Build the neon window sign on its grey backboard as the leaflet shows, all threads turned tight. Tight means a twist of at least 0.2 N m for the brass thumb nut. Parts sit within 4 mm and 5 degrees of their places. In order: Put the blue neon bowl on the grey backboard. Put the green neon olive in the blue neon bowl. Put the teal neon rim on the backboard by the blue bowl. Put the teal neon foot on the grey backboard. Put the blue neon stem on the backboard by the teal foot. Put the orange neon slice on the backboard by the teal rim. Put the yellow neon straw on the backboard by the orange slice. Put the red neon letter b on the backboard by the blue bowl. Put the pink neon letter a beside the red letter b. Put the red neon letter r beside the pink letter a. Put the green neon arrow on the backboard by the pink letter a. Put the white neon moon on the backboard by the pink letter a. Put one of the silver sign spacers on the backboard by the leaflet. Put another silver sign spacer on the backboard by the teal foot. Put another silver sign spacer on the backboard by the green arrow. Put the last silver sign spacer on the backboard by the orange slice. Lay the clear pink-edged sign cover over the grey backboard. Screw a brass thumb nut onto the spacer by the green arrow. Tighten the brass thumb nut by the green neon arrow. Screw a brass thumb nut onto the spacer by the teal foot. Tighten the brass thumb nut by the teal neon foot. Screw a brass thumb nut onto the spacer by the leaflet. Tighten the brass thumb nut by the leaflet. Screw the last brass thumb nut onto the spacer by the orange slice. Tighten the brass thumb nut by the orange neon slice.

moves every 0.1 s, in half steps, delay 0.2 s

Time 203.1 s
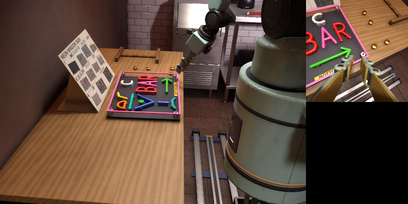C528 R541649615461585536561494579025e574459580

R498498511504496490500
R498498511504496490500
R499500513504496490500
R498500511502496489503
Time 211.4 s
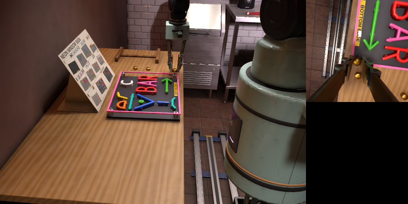C528 R533654629500600500400500505025e549464577

R501510498
R500510500
R500506500
R500504500
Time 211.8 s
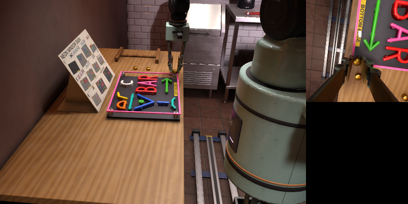C528 R534655629500600500400500505025e549465578

R500504500
R500506500
R500506500
hold
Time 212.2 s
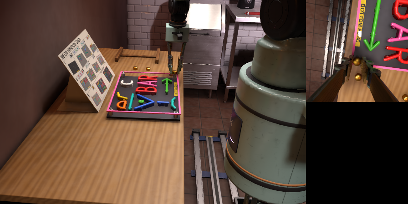C528 R534657629500600500400500506025e549466578

hold
R500502500500532500500
R500502500500566500500
R500502500500580500500
R500502500500582500500
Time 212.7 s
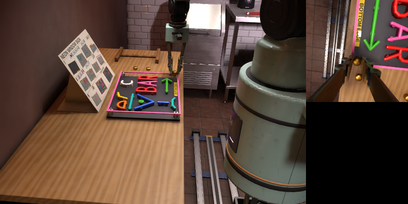C528 R534657629500600500401500514025e549466578

R500502500500582500500
R500502500500582500500
R501502498500580500500
R501502498500580500500
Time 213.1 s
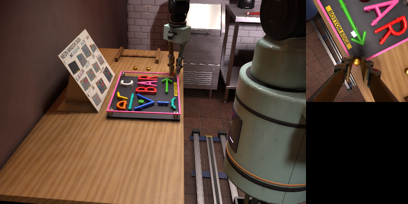C528 R534657629500600500427500568025e549466578

R501502498500580500500
R501502498500580500500
R501502498500582500500
R501502498500582500500
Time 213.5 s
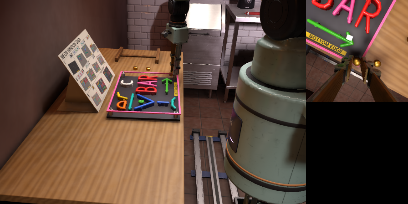C528 R534657629500600500486500599025e549466578

R501502498500580500500
R501502498500580500500
R501502498500580500500
R501502498500582500500
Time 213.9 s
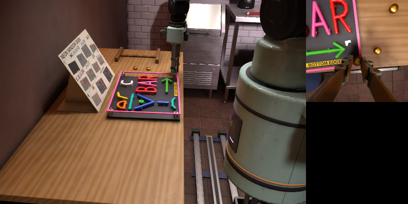C528 R534657629500600500538500592025e549466578

R501502498500582500500
R500502497500582500500
R500502497500580500500
R500502497500580500500
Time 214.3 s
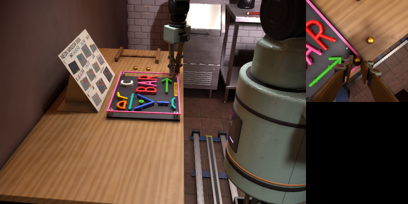C528 R534657629500600500584500554025e549466578

R501502498499580502500
R501502498499582502500
R500500497500582500500
R500500497500580500500
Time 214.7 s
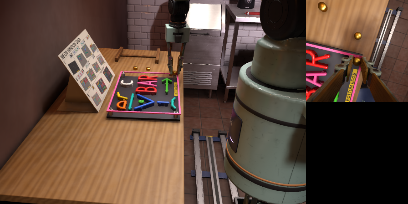C528 R534657629500600501600500497025e549466578

R500500497499580502500
R500500497497582503500
R500500497500582500500
R500500497501580498500
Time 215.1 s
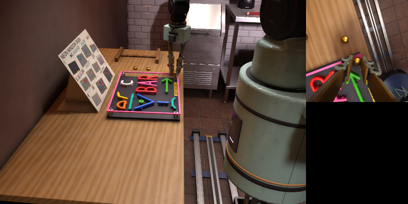C528 R534657629500600500576500435025e549466578

R498500499500580500500
R498500499499580504500
R500500497500582503500
R501500498500580500500
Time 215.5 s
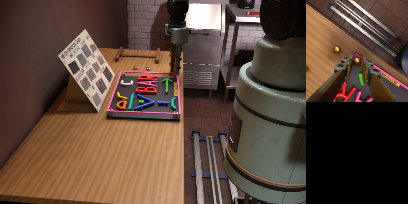C528 R534657629501600501532500405025e548466578

R498500499498580499500
R498500499500580500500
R498500499500580500500
R498500499499580502500
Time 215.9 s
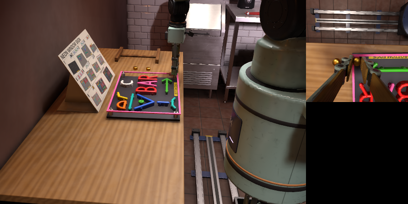C528 R534657629500600500472500404025e548466578

R500500500500582503500
R500500500500570500510
R500500500498540499500
hold
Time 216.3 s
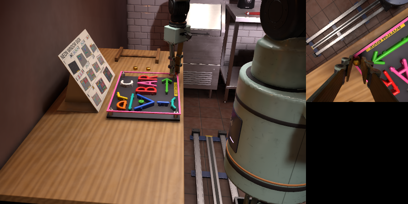C528 R534657629500600501422500437025e549466578

hold
hold
hold
R500500500500466500500
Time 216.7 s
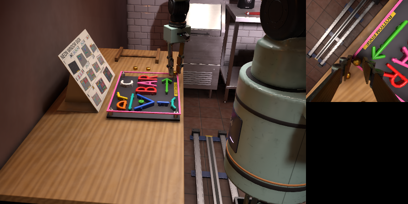C528 R534657629500600500412500452035e548466578

R500500500500432500500
R500500500500418500500
R500500500500418500500
R500500500500418500500
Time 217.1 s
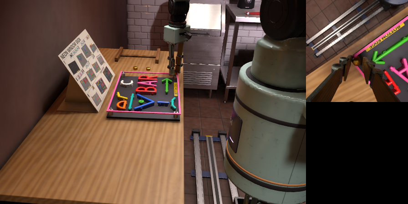C528 R534657629500600500432500427035e548466578

R500500500500418500500
R500500500500418500500
R500500500500420500500
R500500500500418500500
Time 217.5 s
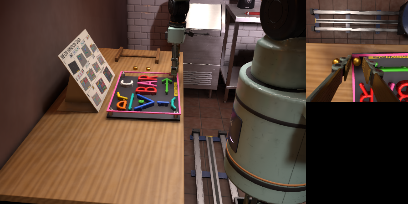C528 R534657629500600500486500401035e548466578

R500500500500418500500
R500500500500418500500
R500500500500420500500
R500500500500420500500
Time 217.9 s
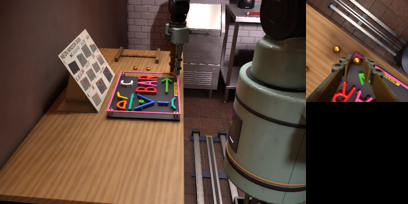C528 R534657629500600500552500415035e549466578

R500500500500418500500
R500500500500418500500
R500500500500420500500
R500500500500420500500
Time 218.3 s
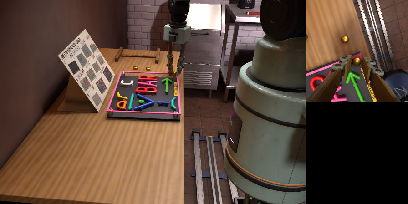C528 R534657629500600500592500460035e549466578

R500500500500420500500
R500500500500418500500
R500500500501418498500
R500500500501418498500
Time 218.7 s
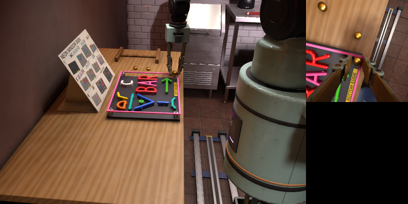C528 R534657629499600500599501512035e549466578

R498500499500420500500
R500500500498420499500
R500500500500418500500
R500500500500418500500
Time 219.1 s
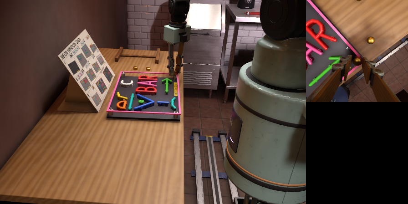C528 R534657628500600500575500566035e549466578

R501500498500420500500
R500500500500420500500
R500500500500418500500
R500500500500418500500
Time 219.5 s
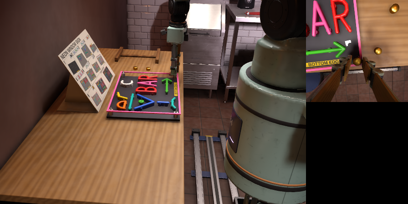C528 R534657628500600500523500597035e549466578

R500500500500418500500
R500500500500420500500
R500500500500420500500
R500500500500420500500
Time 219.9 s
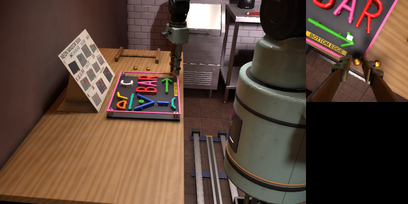C528 R534657628500600500463500593035e549466578

R500500500500418500500
R500500500500418500500
R500500500500418500500
R500500500500418500500
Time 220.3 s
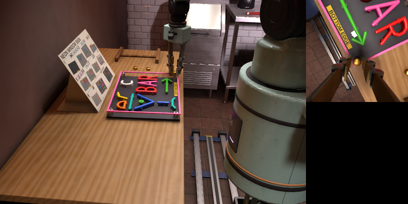C528 R534657628500600500417500555035e549466578

R500500500500430500500
R500500500500460500500
hold
hold
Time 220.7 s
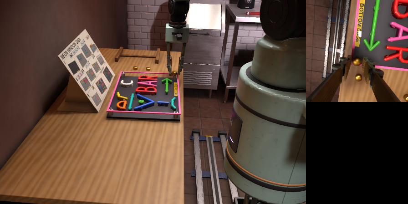C528 R534657629500600500400500502035e549466578

R500500500500502500478
hold
hold
hold
hold
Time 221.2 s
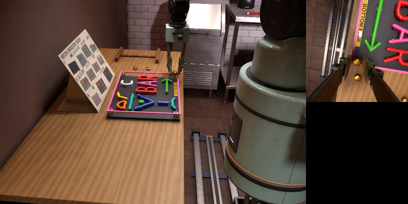C528 R534657628500600500400500502032e549466578

hold
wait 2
R500500500500534500500
R500500500500566500500
R500500500500580500500
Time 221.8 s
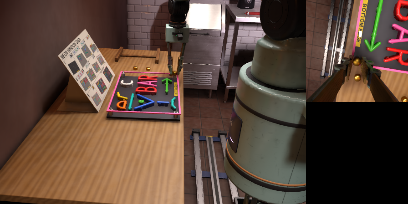C528 R534657628500600500400500502025e549466578

R500500500500582500500
R500500500500582500500
R500500500500582500500
R500500500500582500500
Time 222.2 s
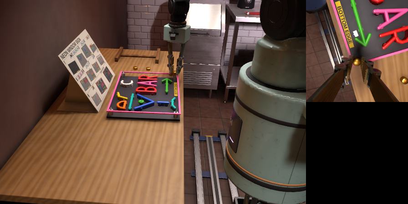C528 R534657629500600500416500554025e549466578

R501500498500580500500
R501500498500580500500
R501500498500582500500
R501500498500582500500
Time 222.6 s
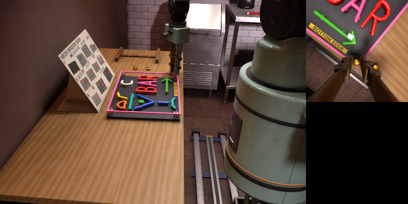C528 R534657629500600500469500595025e549466578

R501500498500580500500
R501500498500582500500
R501500498500582500500
R501500498500582500500
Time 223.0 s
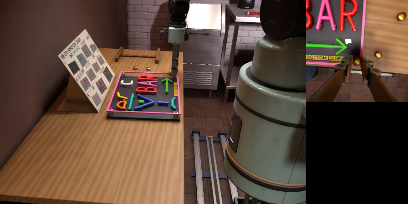C528 R533657629500600500521500598025e549466578

R501500498500582500500
R501500498500580500500
R501500498500580500500
R500500497500580500500
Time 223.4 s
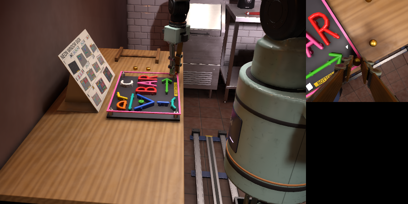C528 R534657629500600500574500567025e549466578

R500500497500582500500
R500500497500582500500
R500500497500582500500
R500500497499582502500
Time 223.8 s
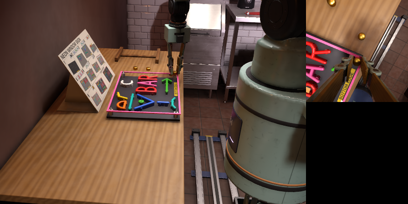C528 R534657629500600501599500514025e549466578

R500500497499580502500
R500500497499580502500
R500500497500582500500
R500500497499582502500
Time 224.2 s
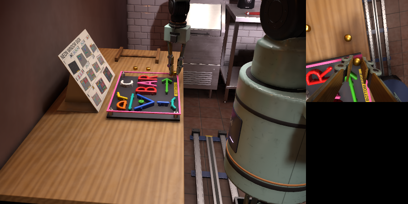C528 R534657629500600500589500454025e549466578

R500500497499580502500
R498500499499580502500
R498500499500582500500
R498500499500582500500
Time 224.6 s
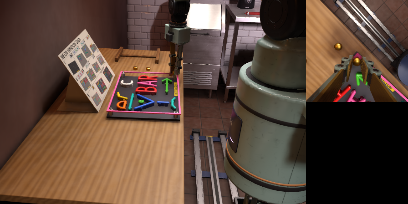C528 R534657629500600500547500412025e549466578

R498500499499580502500
R498500499500580500500
R498500499500582500500
R498500499500582500500
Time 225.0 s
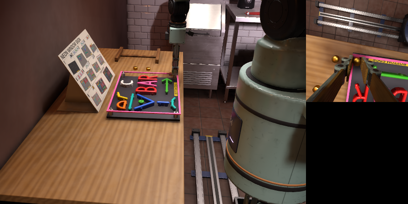C528 R534657629500600500488500401025e549466578

R498500499500582503500
R498500499500582503500
R500498500500570500510
R500498500498538499500
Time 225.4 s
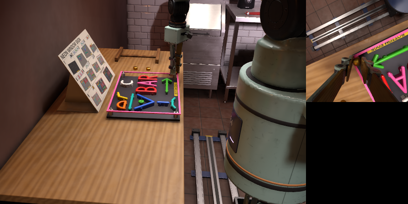C528 R534657629500600500427500431025e549466578

R500498500500512500500
R500500500
hold
hold
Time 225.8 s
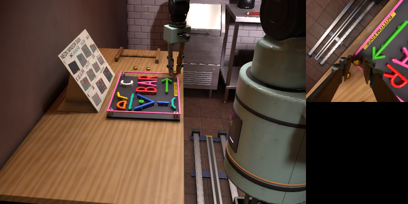C528 R534657628500600500412500452035e549466578

hold
R500500500500466500500
R500500500500432500500
R500500500498418499500
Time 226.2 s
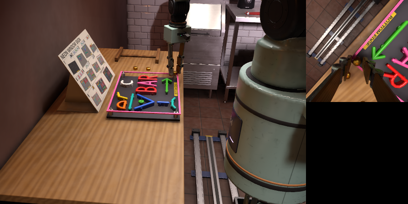C528 R534657628500600501414500450035e549466578

R500500500498418499500
R499500502500418500500
R500500500500418500500
R500500500500418500500
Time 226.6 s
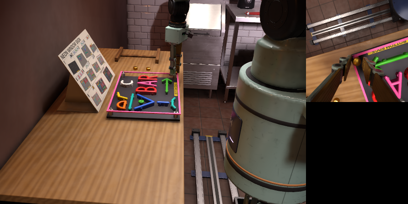C528 R534657629500600500457500410035e548466578

R500500500500420500500
R500500500500420500500
R500500500500418500500
R500500500500420500500
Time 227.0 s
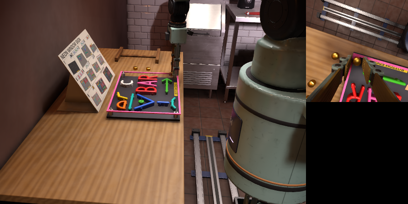C528 R534657629500600500517500401035e548466578

R500500500500418500500
R500500500500418500500
R500500500500420500500
R500500500500420500500
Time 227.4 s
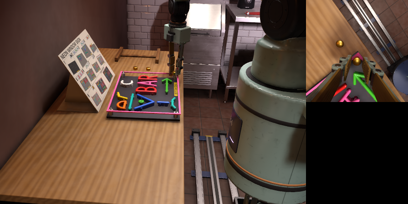C528 R534657629500600500570500429035e549466578

R500500500500418500500
R500500500500418500500
R500500500500418500500
R500500500500420500500
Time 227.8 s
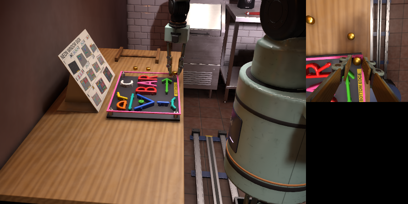C528 R534657629500600500599500490035e549466578

R500500500501420498500
R500500500501418498500
R500500500500418500500
R500500500500420500500
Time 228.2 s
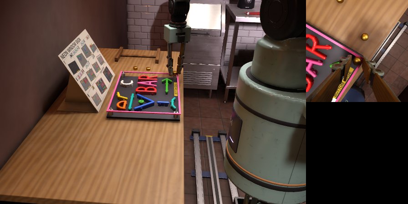C528 R534657629500600501587500549035e549466578

R500500500500420500500
R498500499500418500500
R500500500500420500500
R500500500500420500500
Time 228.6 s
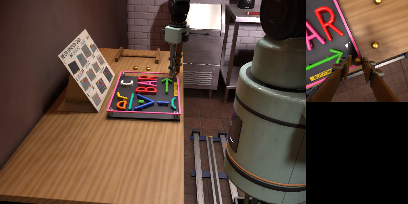C528 R534657629500600500551500586035e549466578

R500500500500418500500
R500500500501418498500
R500500500501418498500
R500500500500418500500
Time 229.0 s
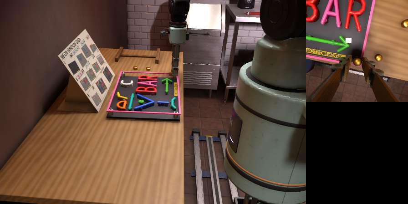C528 R534657629500600500485500599035e549466578

R502500501500420500500
R502500501500420500500
R500500500500420500500
R500500500500418500500
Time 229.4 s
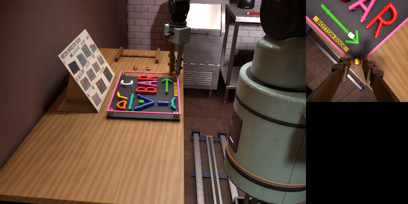C528 R534657629500600500437500578035e549466578

R500500500500418500500
R498500499500418500500
R500500500500428500500
R500500500500460500500
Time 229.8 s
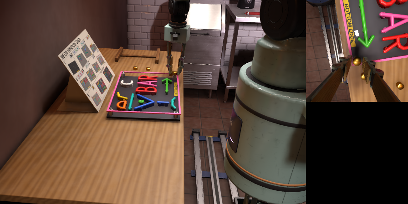C528 R534657629500600500404500527035e549466578

hold
hold
R500500500500500500477
hold
hold
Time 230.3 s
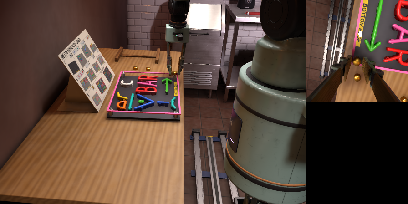C528 R534657629500600500400500502035e549466578

hold
hold
hold
hold
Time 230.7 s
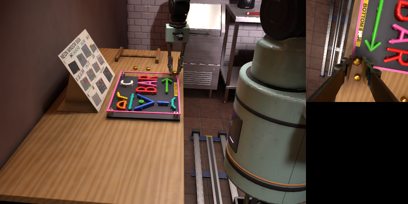C528 R534657629500600500400500501026e549466578

hold
R500500500500534500500
R500500500500568500500
R500500500500582500500
R500500500500582500500
R500500500500582500500
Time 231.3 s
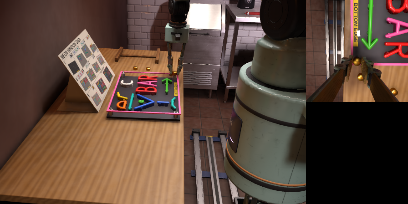C528 R534657629500600500403500526026e549466578

R500500500500582500500
R500500500500582500500
R500500500500582500500
R501500498500582500500
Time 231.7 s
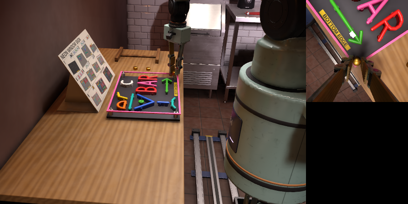C528 R534657629500600500436500577026e549466578

R501500498500580500500
R501500498500580500500
R501500498500582500500
R501500498500582500500
